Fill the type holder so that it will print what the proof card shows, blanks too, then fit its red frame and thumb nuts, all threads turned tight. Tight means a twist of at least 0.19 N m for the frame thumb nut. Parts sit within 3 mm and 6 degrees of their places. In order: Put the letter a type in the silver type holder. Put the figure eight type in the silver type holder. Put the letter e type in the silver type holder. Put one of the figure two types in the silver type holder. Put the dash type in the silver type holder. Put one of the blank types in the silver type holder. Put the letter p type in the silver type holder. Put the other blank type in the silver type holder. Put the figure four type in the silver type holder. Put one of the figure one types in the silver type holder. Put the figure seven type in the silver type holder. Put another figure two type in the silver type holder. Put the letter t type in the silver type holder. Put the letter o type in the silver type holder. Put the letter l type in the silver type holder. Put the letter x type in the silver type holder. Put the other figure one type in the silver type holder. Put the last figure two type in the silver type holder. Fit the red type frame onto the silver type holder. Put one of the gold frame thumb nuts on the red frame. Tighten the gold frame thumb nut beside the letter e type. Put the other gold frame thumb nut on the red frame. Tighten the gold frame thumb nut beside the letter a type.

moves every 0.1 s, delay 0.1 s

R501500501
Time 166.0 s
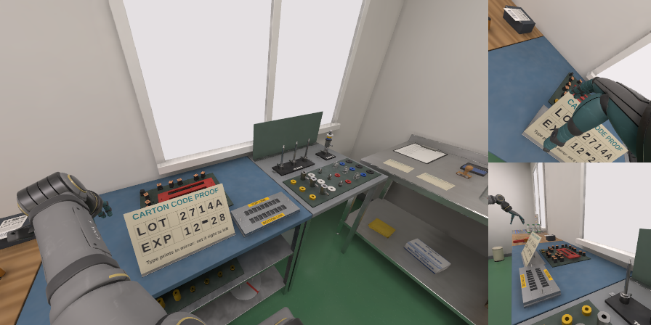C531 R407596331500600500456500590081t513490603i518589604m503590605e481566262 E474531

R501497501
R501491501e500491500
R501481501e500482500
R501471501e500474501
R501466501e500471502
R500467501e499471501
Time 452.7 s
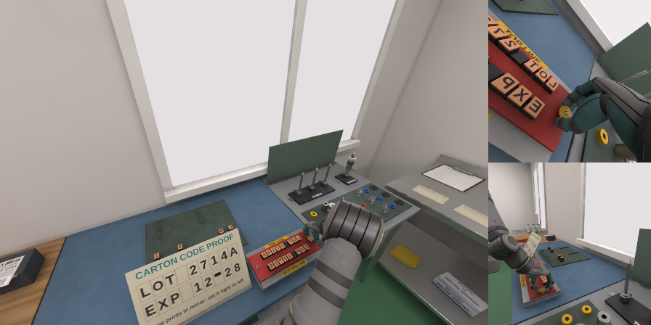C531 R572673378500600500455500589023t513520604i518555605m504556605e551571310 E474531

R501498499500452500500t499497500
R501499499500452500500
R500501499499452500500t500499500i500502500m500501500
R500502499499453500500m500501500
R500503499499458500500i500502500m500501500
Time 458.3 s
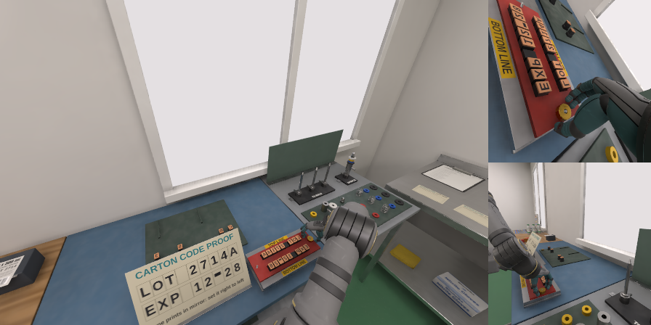C531 R572673378499600500416499554039t511514604i518567605m504562604e556582317 E474531

R499500501
R499493501t502501500i500502500
R499484500i500496500
R500474500
R498468500i500495500
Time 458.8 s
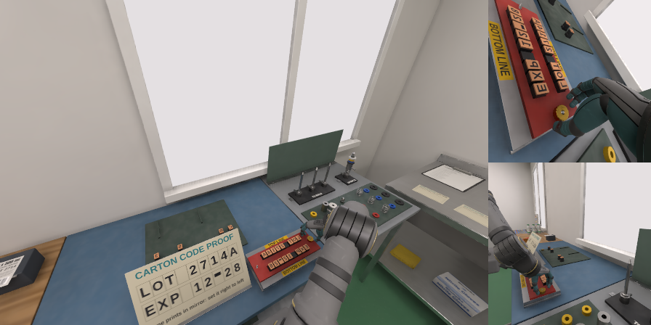C531 R572671378500600500416500554042t513514604i518572605m504565605e556581316 E474531

R489473501499498500500t500499500i500495500
R477481502499495500500i500495500m500499500
R458488504499490499500t500502500i500499500
R442491505499485499500t500510499i500496500m500496499
R428490507500481499500t500501500i500499500m500499500
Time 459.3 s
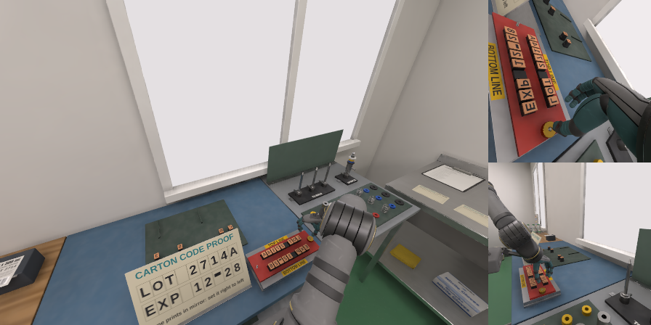C531 R565662379500600500413500549038t513515604i518566605m504564605e552575314 E474531

R418490507500478499500t500498500i500498500m500501500
R413488506499477499500
R412487503499476499500
R412486500498476499500
R412486496498475500500
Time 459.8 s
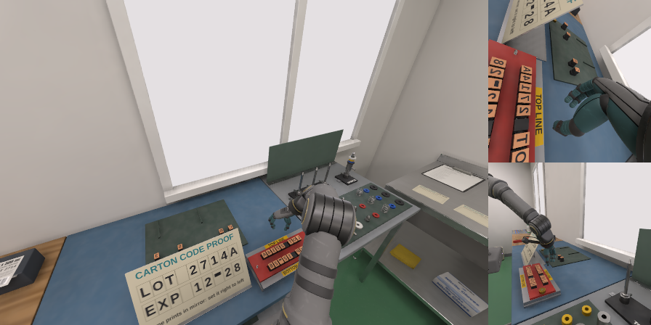C531 R534658381502600499403502522037t513515604i518564605m504564605e541570315 E474531

R412487493498474499500
R412488489498473499500
R412490486498473499500
R412491483497473499500
R413494479497473499500
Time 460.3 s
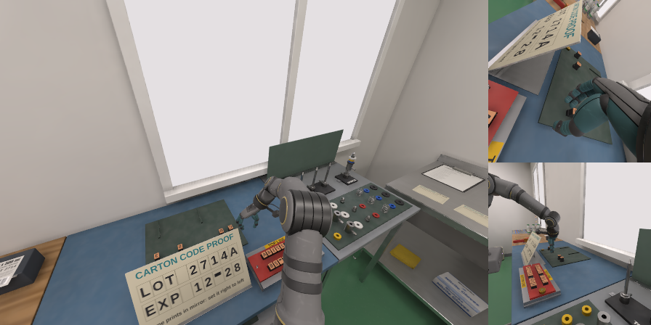C531 R501654378504600498401504488037t513515604i518564605m504564605e530568317 E474531

R414497476497473499500
R415501473498474499500
R416504472498474499500
R417509470499475500500
R418513469499476501500
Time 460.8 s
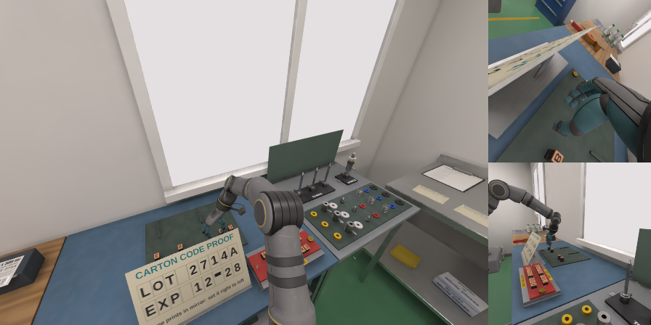C531 R468653369507600496411505454037t513515604i518564605m504564605e517571321 E474531

R420517467500478501500
R421520466500479502500
R423523464501480503500
R425526463501482504500
R431527463501484505500
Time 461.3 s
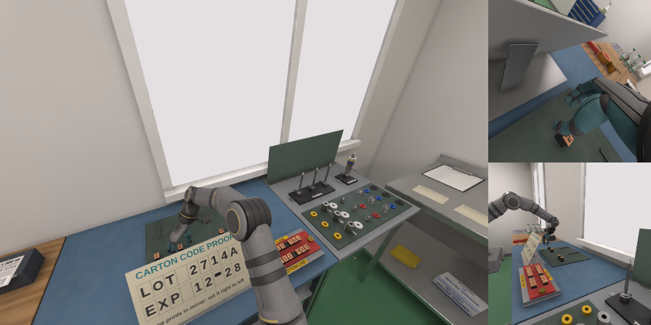C531 R438660356507600498428503430037t513515604i518564605m504564605e502581325 E474531

R439526465501486506500
R453522471501489505500
R466517479501493504500
R480510487
hold
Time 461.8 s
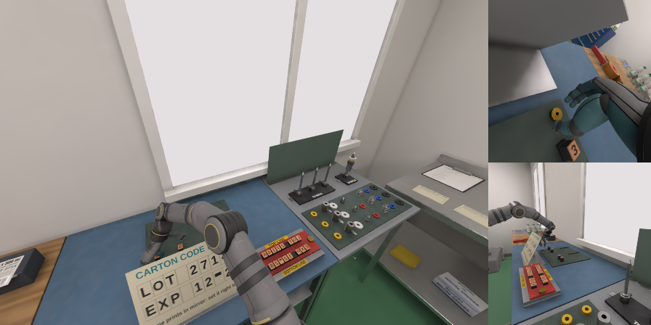C531 R417669345501600500441501420037t513515604i518564605m504564605e488592325 E474531

R497501498500499501500
hold
hold
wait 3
R502499501
R503499501
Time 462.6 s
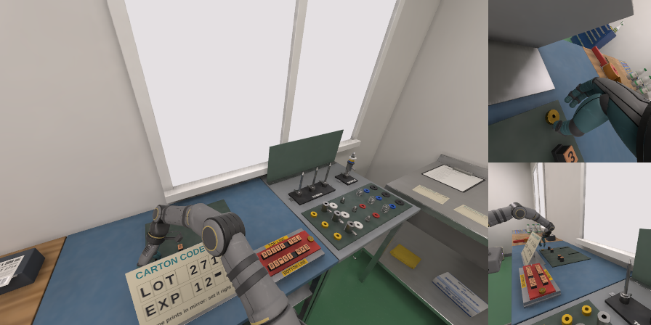C531 R415670344500600500442500419037t513515604i518564605m504564605e487594325 E474531

hold
hold
hold
hold
R500509499
R499518498500501500500
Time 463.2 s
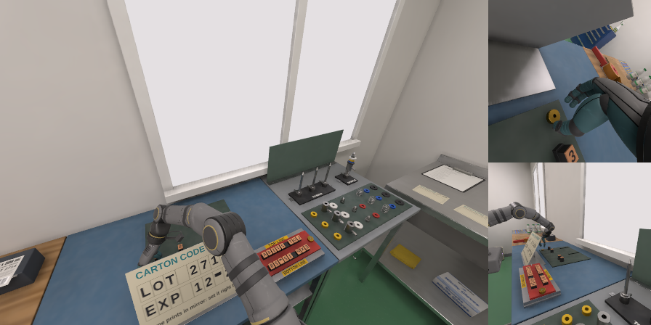C531 R416670344500600500442500419037t513515604i518564605m504564605e487593325 E474531

R499525498
R500524499t500503500i500497500m500497500e494511501
R500519499t500508500i500492500m500492500
R501512500t500502500i500499500m500499500
R500507500t500507499i500496499m500498499
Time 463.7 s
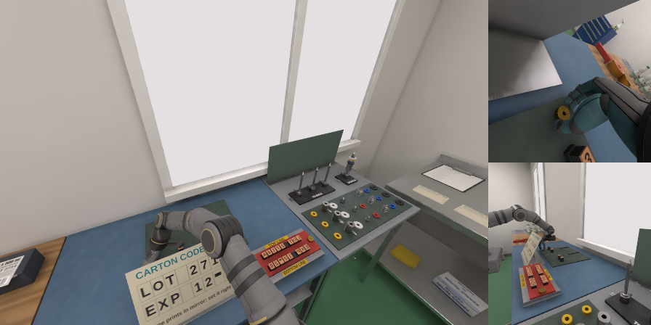C531 R415678343500600500441500419029t513518604i518560605m504560605e486597325 E474531

Rt500502500i500497500m500497500
Rt500503500
Rt500503500i500496500
Rt500504500i500495500m500496500
Rt499500500i500499500m500499500
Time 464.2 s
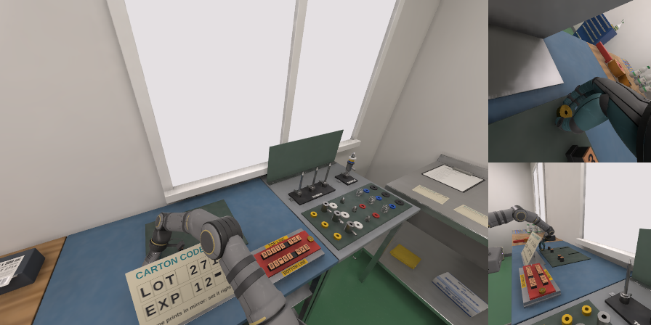C531 R415679343500600500441500419023t513521604i518558605m504557605e485598325 E474531

R501500501t500506499i500495499m500498499
R501495501t501512497i500491498m500496499
R501488501t501515496i500489497m500495498
R501474500
R502463501t501510497i499494498m500495498
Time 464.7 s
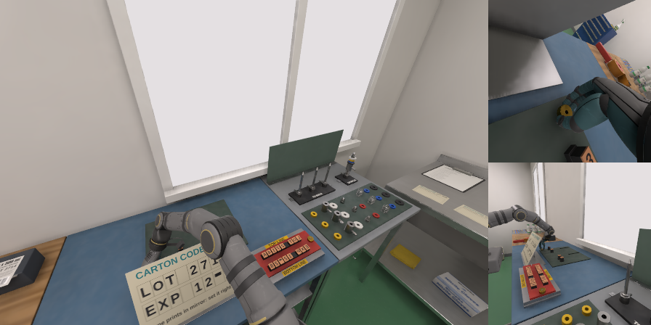C531 R415678343500600500441500419018t513524604i518554605m503555605e485597325 E474531

R504454509500505500500
R508452518500511500500
R511456529500518500500
R513464534500521500500
R512475531500520500500t500512497i500492498m501494499
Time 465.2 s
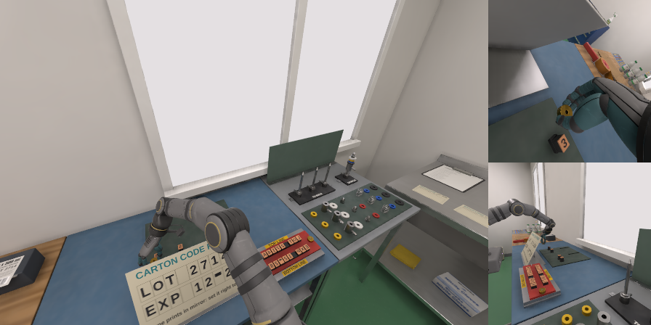C531 R417661349500600500432500427018t513524604i517554605m503555605e489589324 E474531

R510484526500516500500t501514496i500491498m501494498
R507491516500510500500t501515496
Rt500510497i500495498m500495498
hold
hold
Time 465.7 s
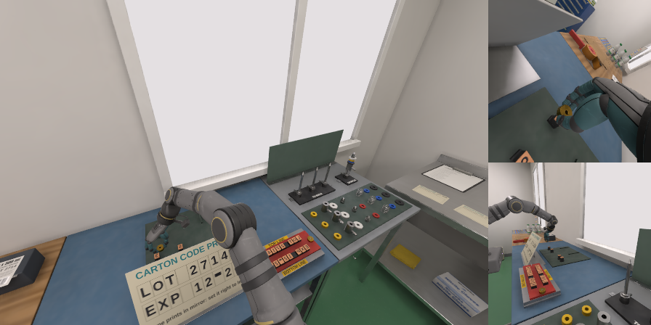C531 R420656356500600500420500439018t513524604i518554605m504555605e493585324 E474531

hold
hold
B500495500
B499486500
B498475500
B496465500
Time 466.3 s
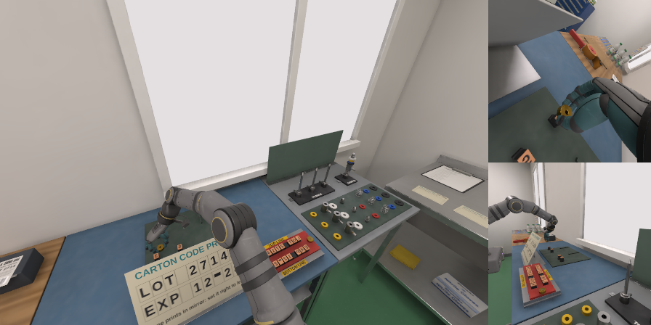C531 R421656357501600500420501440018t513524604i518554605m503555605e494585324 E474531

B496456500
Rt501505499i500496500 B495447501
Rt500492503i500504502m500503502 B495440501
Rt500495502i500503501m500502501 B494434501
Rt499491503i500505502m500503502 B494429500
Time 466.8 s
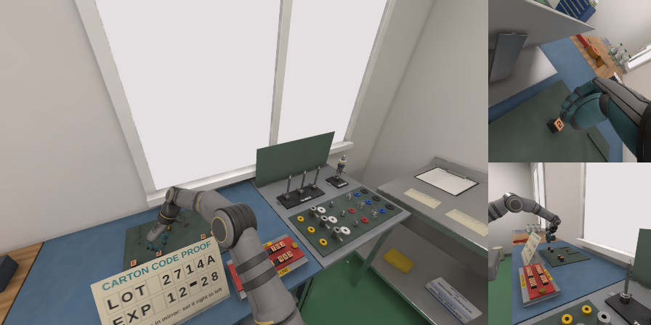C531 R421656357501600500420501440003t514534602i518548604m504550604e494585324 E474531

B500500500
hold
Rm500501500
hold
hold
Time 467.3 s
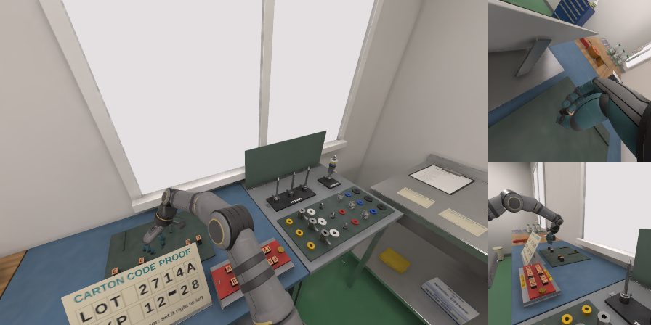C531 R419657355502600501421502439016t512525605i518553606m504553606e494585325 E473531

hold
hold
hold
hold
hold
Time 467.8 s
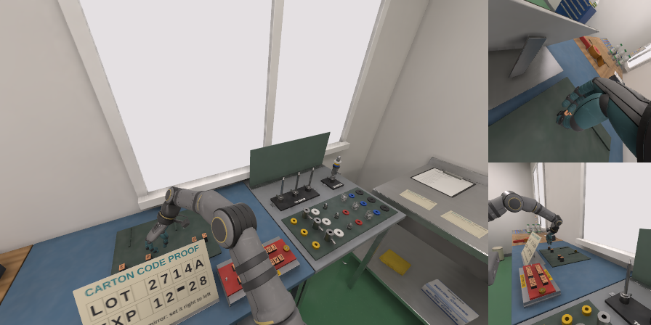C531 R420656357500600500420500440017t513525605i518553606m504554605e494585324 E474531

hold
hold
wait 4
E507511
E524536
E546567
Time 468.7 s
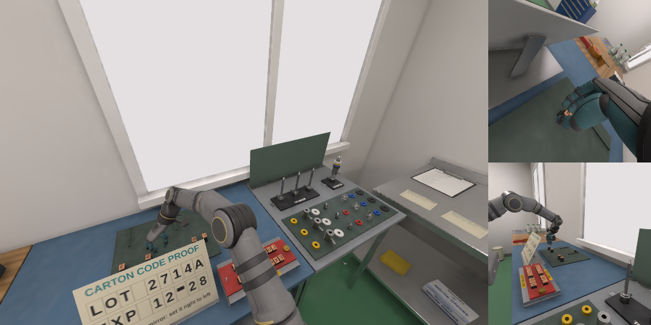C531 R421656357500600500420500440017t512525605i518553606m504554605e494585324 E474532

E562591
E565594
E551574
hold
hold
